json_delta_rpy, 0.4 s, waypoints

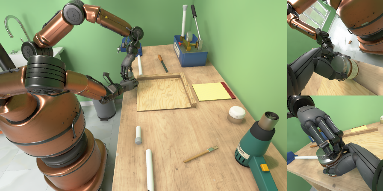R 511 93 74, 0 94 -34, 100 0 -1, 58, tips 13 5 105, 18 75 105, 3 75 105, -10 75 102. L 509 95 115, 0 -1 -100, 50 86 -1, 56, tips 13 -4 105, 18 -71 105, 3 -72 105, -10 -72 102. Camera 612 -668 573, -3 78 -63, 100 -3 -7

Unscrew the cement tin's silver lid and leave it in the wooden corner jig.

{"right": {"position": {"x": -0.1, "y": -0.1, "z": 0.4}, "grip": 0.53, "thumb": {"thumb_x": 4.9, "thumb_y": 53.8, "thumb_z": -20.8}, "index": {"index_x": -1.0, "index_y": -33.4, "index_z": -6.5}, "middle": {"middle_x": 0.5, "middle_y": -18.5, "middle_z": -3.4}, "ring": {"ring_x": 0.0, "ring_y": -8.1, "ring_z": -0.1}}, "left": {"position": {"x": -0.1, "y": -0.1, "z": 0.1}, "grip": 0.45, "thumb": {"thumb_x": 4.0, "thumb_y": -49.3, "thumb_z": -15.0}, "index": {"index_x": -0.9, "index_y": 27.6, "index_z": -5.9}, "middle": {"middle_x": 0.0, "middle_y": 14.2, "middle_z": -2.9}, "ring": {"ring_x": 0.0, "ring_y": 5.0, "ring_z": 0.0}}}
